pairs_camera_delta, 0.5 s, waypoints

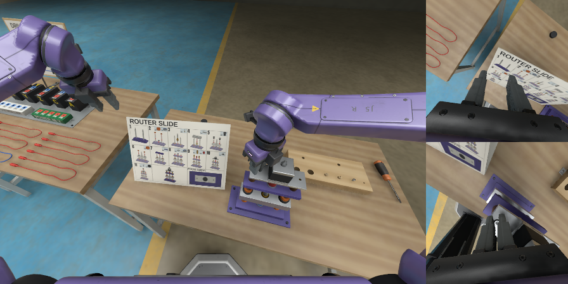R 130 77 488, 0 64 77, 85 -41 34, 9. L -332 -116 513, -6 35 94, 98 -13 11, 38. Base. Head 0 50. Camera 701, 0 -64 -77

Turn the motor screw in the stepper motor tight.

R: position x=+0 y=+1 z=-1 rotation rx=+0.1 ry=+44.2 rz=+52.7 grip=-9 | L: position x=+0 y=+0 z=+0 | base forward=+0 left=+0 turn_left=+0.0
